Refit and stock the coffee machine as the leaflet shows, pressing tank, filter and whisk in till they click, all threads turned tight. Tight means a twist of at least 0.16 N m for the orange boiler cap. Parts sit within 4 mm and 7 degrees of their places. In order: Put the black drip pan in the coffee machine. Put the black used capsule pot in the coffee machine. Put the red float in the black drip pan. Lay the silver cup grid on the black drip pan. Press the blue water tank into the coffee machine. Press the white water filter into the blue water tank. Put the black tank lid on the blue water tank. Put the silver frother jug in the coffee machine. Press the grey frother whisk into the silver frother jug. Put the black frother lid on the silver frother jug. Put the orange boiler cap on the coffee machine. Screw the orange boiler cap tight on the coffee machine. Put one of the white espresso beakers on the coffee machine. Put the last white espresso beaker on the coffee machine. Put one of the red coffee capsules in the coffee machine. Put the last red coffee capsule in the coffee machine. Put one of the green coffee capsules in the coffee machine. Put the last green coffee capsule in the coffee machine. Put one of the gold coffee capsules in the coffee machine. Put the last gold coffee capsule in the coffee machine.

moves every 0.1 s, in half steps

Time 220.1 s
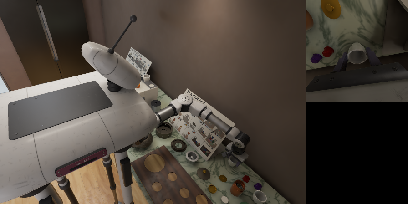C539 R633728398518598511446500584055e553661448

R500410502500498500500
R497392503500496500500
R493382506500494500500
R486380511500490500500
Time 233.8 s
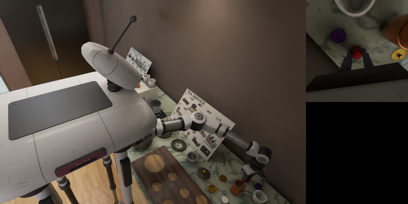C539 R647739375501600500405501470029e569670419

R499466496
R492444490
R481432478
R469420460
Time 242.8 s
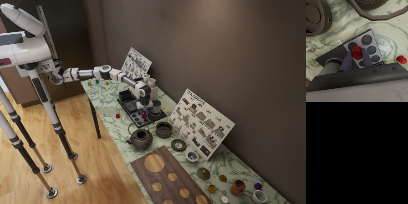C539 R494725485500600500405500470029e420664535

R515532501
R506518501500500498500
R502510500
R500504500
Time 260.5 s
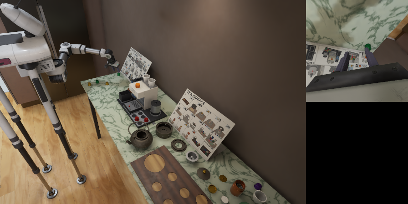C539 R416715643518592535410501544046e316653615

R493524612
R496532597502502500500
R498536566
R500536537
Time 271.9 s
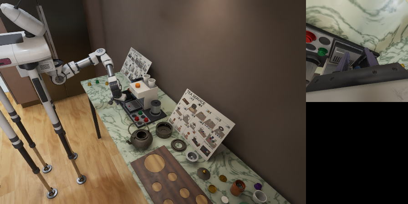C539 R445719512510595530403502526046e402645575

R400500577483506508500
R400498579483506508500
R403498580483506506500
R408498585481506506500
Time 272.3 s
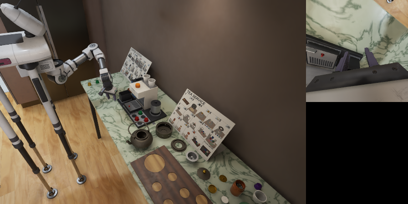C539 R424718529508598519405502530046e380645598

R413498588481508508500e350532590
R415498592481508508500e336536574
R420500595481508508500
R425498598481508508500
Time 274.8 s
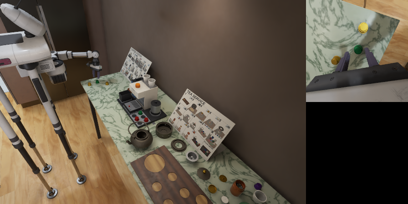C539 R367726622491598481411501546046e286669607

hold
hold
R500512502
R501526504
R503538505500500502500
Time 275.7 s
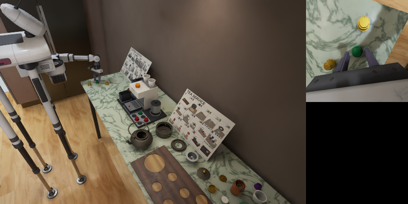C539 R367737623490598482411500546046e287674607

R500510500
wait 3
R500500500500500500479
hold
hold
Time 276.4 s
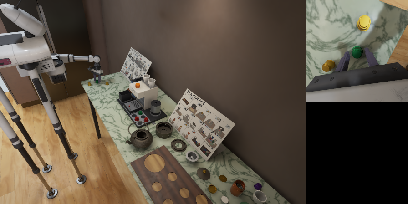C539 R368738623491598482411500546046e287674607

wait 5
R500500500500500500494
hold
hold
hold
hold
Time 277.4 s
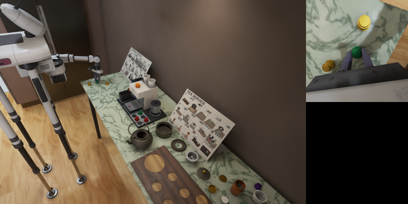C539 R368738623491598482411500546029e287674607

R502482500
R505464495
R518458478
R532460456
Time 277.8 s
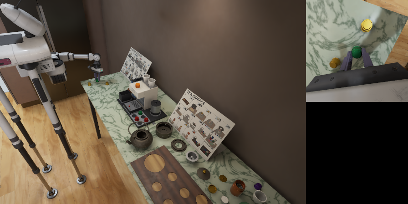C539 R370731620491598483411500546029e288671607

R547466433
R559474414
R567482404
R570488399e569506526
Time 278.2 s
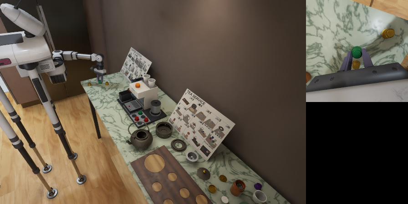C539 R383726602490598483411499546029e297668611

R570492399e577506524
R570494399
R568496399
R568496399
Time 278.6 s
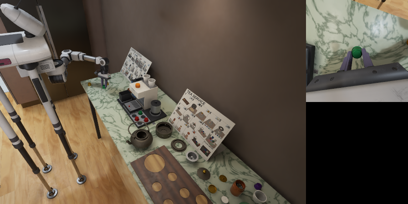C539 R398725580491598483411499546029e315669616

R568496399500500500500
R570494399
R570494399
R570496399
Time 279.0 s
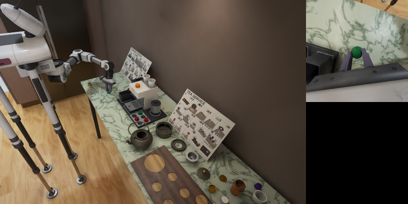C539 R413724558490598483411499546029e339667617

R570496399498496500500
R570496399500490500500
R570496399500482498500
R570496399500474498500
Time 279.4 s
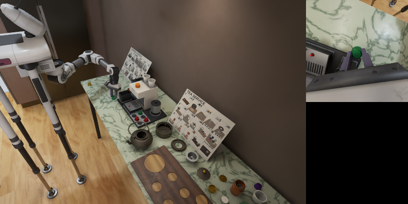C539 R428723537492598482407499537029e365666611

R573496400500466498500
R573496400500460500500
R573496400500454500500
R573496400500450498500
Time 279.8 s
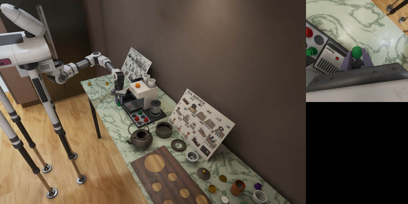C539 R443722515497598480400499508029e386664598

R575496402502448498500
R575496402502448498500
R575496402502450498500
R575496402500452498500
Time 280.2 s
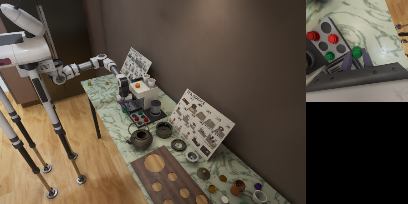C539 R459721493505598482404499471029e402661580

R578498405500458498500
R579500411501464496500
R575504429501472496500
R568508453500482498500
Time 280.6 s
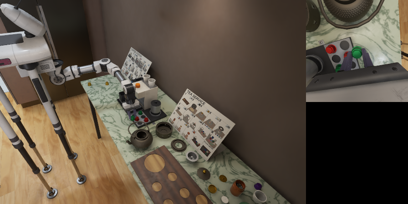C539 R474721476510598483414500449029e414660559

R563518487500490498500
R555524511500494498500
R543530521
R529530518
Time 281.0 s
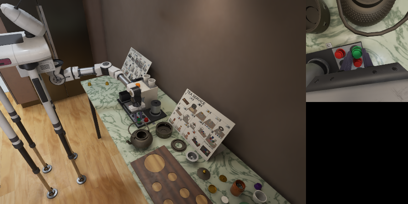C539 R484726476511598483416500446029e416664552

R515524511
R505516505
R500508502502498500500
hold
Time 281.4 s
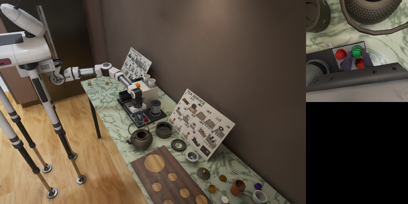C539 R486730478511598484416501446029e417666552

R500500500500500500500
hold
hold
R500502502
R500506502498500498500
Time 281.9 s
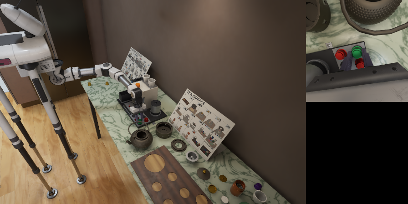C539 R486730478511598484416501446029e417666552

R500508500
R500510500
R500510500
R500512500
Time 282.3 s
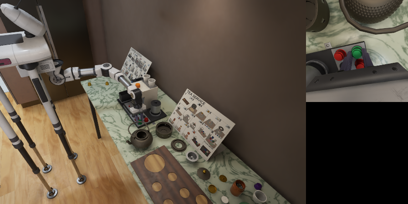C539 R486732478512598483416501446029e416667553

R500508500
hold
hold
R500502500500500500510
R500502500500500500509
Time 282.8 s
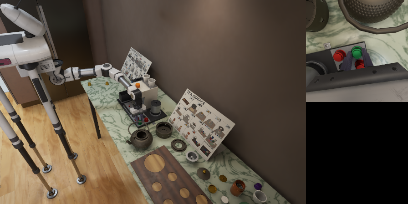C539 R486733478512598482416501446029e416668553

hold
hold
hold
hold
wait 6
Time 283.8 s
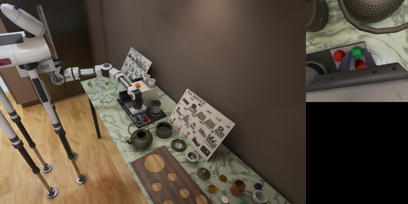C539 R486733478512598483416501446038e416668553

R499482504500500500508
R495464507
R484454503
R472454496
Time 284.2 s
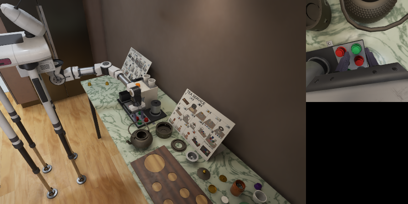C539 R483726479512598482416501446046e416665555

R459460490
R447468491
R435478512502498502500e483486543
R426484538503498503500e474486559
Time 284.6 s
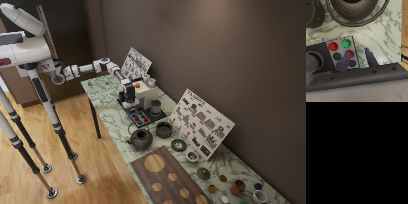C539 R471719479512598484416501445046e413660561

R419490562505498505500
R415494580506498507500
R413494590508496507500
R414498594510494508500
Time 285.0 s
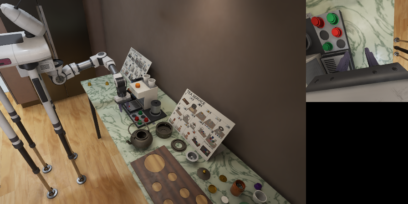C539 R453718496509599489418501443046e403655578

R414500594510494510500
R414500594512494510500
R416498596513494512500
R416498596513494512500
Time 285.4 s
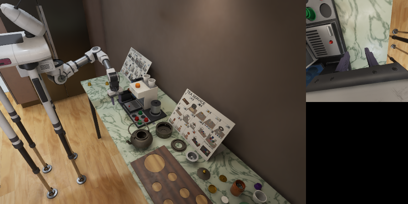C539 R436718516503600498420501439046e389650593

R414498596513494512500
R414498596515492513500
R414498596515492513500
R414498596515492513500e413486541
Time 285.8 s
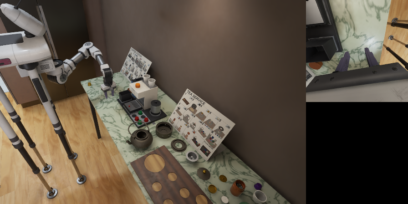C539 R417718536495600508424501435046e371645604

R414498596513492514500e406488539
R414498594513492514500
R414498594513494514500
R416498594513494514500
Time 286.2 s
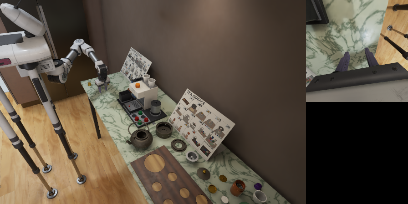C539 R399717556486598517427501432046e350642611

R414498596511492514500
R414496596511492512500
R416496594510494510500
R416498594510496510500
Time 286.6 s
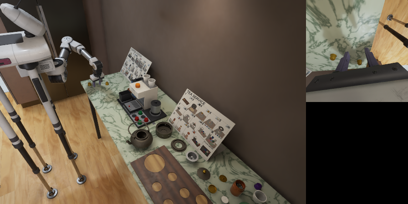C539 R381717576477595523431501428046e325639612

R416498594508496509500
R416500594508496507500
R417502591506496507500e384502466
R419508589505498505500
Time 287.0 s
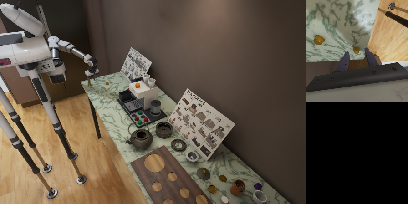C539 R363717596472592526433500426046e300638606

R428518583
R437526571502500502500
R457530548
R477530527
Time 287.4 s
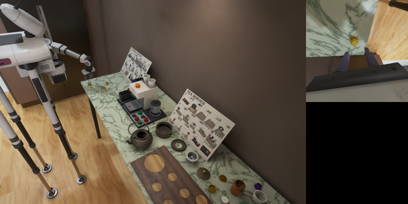C539 R351723609471592527433500426046e284640599

R492524512
R498516502
R500508500
R500504500
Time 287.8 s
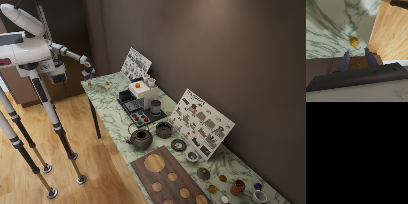C539 R351726610471592527433501426046e283642600

hold
hold
hold
R502512502
R505526503500498502500
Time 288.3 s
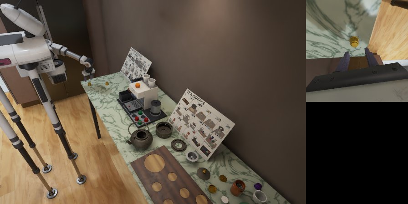C539 R351727610471592527433501426046e284643600

R505540505
R505544503502500502500
R502538502
R500528500
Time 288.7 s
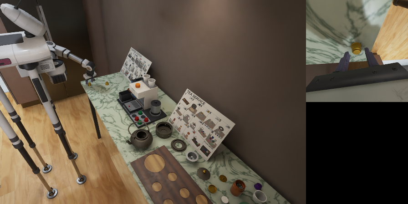C539 R352735611469591528433500426046e287647604

R500518500
R500512500
hold
hold
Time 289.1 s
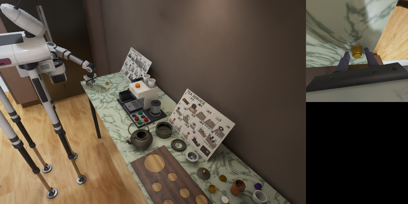C539 R352738611470591528433501426046e288649604

hold
R500500500500500500479
hold
hold
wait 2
